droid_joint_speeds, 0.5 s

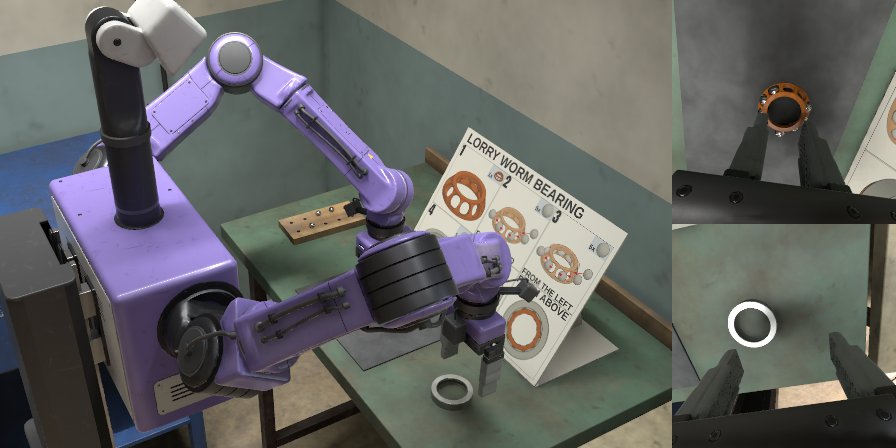R joints 147 39 23 114 106 67 20, 461 -254 963, 0 0 -100, 1 -100 0, 87. L joints 126 6 41 95 -32 -61 -16, 490 39 915, 1 0 -100, 100 1 1, 32. Torso joints 746. Base. Camera -204 -1033 1911, 40 73 -56, 87 -49 -1

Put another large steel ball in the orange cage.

[0.00, 0.00, 0.00, 0.00, 0.00, 0.00, 0.00, 0.07, 0.20, 0.59, -0.27, 0.30, -0.19, -0.03, -0.31, 0.66, 0.001, 0.000, 0.000, 0.000]
